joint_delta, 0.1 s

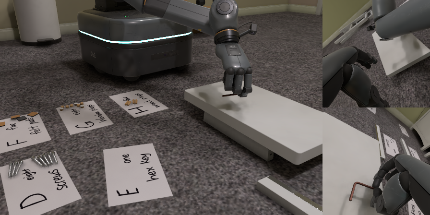R joints 45 12 -48 47 5 -62 79, 711 -127 108, 0 0 -100, 88 -48 0, 0, tips 17 38 107, 24 51 109, 6 45 65, -13 41 58. L joints 22 32 -58 130 1 -98 69, 438 33 262, 0 0 -100, -100 0 0, 96, tips 17 13 122, 29 -106 123, 6 -107 125, -18 -107 121. Torso joints 24. Camera 1165 -704 403, -73 54 -42, 59 80 -1

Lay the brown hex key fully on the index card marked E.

R491511504516499498496500t501503499i500496498m500500500r500500500
